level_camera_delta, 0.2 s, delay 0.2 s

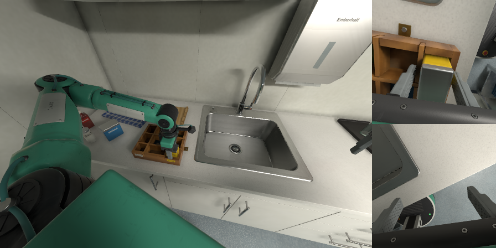R 610 340 213, 0 100 0, 87 0 -49, 110. L -66 489 348, 1 100 0, -19 0 -98, 60. Base. Camera 556, 0 68 74, 100 0 0

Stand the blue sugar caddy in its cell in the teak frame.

R500500500 L499488500 B500500500
